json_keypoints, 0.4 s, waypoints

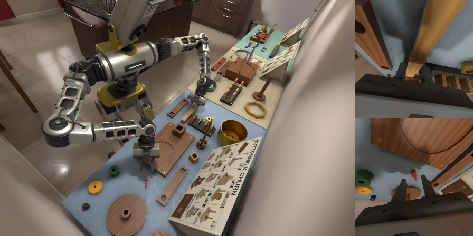R 466 -200 843, 32 -25 -91, 63 78 0, 38. L 321 251 800, 12 -56 -82, 98 22 0, 30. Base. Camera 749 -394 1581, -42 52 -74, 68 72 12
{"right": {"points": [427.7, -169.4, 953.0, 447.6, -222.3, 843.3, 484.2, -177.2, 843.5]}, "left": {"points": [306.2, 318.6, 897.8, 345.4, 256.8, 799.5, 296.9, 246.0, 799.6]}, "base": [0.0, 0.0, 0.000]}

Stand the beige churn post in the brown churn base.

{"right": {"points": [427.7, -169.4, 952.7, 447.6, -222.3, 842.9, 484.2, -177.3, 843.2]}, "left": {"points": [306.7, 317.5, 923.8, 331.5, 252.8, 825.3, 311.8, 248.6, 825.2]}}
